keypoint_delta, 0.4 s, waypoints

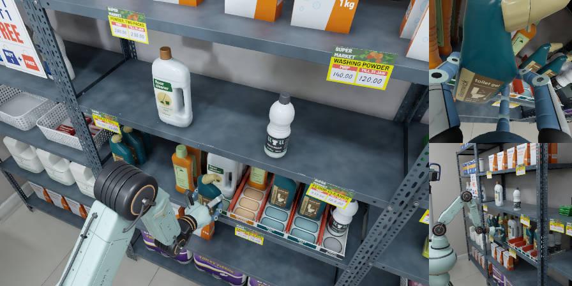R 1 926 676, 54 26 80, 83 0 -56, 74, tips 0 -77 146, 19 21 148, -18 23 148. Base. Camera 1071, 0 69 72, 100 0 0

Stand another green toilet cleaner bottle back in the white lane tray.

R649499429510499493487500510t500532504i495478494m507477494
